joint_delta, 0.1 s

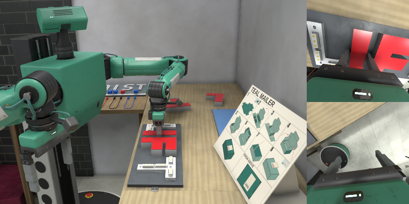R joints -27 88 53 109 97 -116 19, 405 -563 222, 0 0 -100, 0 -100 0, 110. L joints 87 29 -92 119 86 -88 107, 452 57 34, 1 0 -100, 28 -96 0, 54. Torso joints 517. Base. Camera 862 -1034 606, -35 87 -34, 93 35 -4

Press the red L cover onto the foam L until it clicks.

R500500500500500501500500 L500500500500500500499500 B500500500
